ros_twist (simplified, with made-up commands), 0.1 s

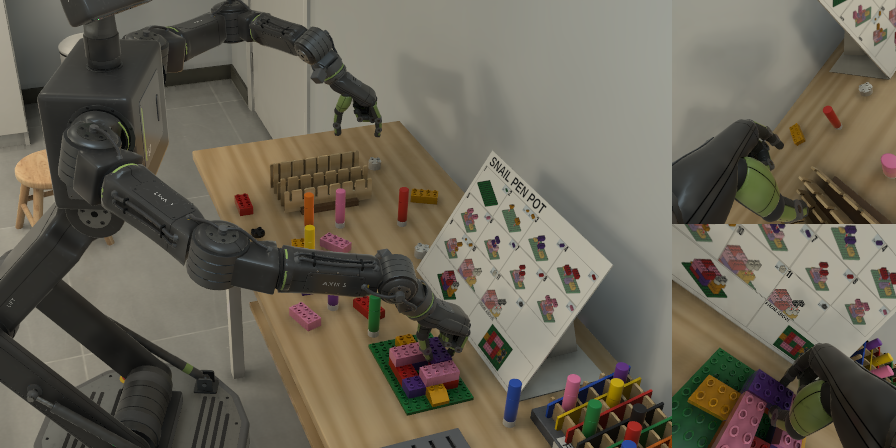R 666 -322 51, 0 0 -100, 93 36 0, 16, tips 14 25 124, 15 66 125, 6 45 63, -10 43 56, -22 42 51. L 500 280 183, -1 0 -100, -100 1 1, 50, tips 15 -3 125, 15 -92 125, 7 -44 74, -10 -41 66, -21 -39 60. Base. Camera 511 -1603 1143, -3 84 -54, 100 4 2

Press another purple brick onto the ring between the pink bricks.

right_twist: {linear: {x: -0.002, y: -0.001, z: 0.005}, angular: {x: 0.00, y: 0.00, z: 0.00}}
right_gripper: {position: 0.001}
right_thumb: {thumb_x: -0.004, thumb_y: -0.042, thumb_z: 0.013}
right_index: {index_x: -0.010, index_y: 0.047, index_z: 0.020}
right_middle: {middle_x: 0.000, middle_y: 0.000, middle_z: 0.000}
right_ring: {ring_x: 0.000, ring_y: 0.000, ring_z: 0.000}
right_little: {little_x: 0.000, little_y: 0.000, little_z: 0.000}
left_twist: {linear: {x: 0.000, y: 0.000, z: 0.000}, angular: {x: 0.00, y: 0.00, z: 0.00}}
left_gripper: {position: 0.050}
left_thumb: {thumb_x: 0.000, thumb_y: 0.000, thumb_z: 0.000}
left_index: {index_x: 0.000, index_y: 0.000, index_z: 0.000}
left_middle: {middle_x: 0.000, middle_y: 0.000, middle_z: 0.000}
left_ring: {ring_x: 0.000, ring_y: 0.000, ring_z: 0.000}
left_little: {little_x: 0.000, little_y: 0.000, little_z: 0.000}
cmd_vel: {linear: {x: 0.000, y: 0.000}, angular: {z: 0.00}}
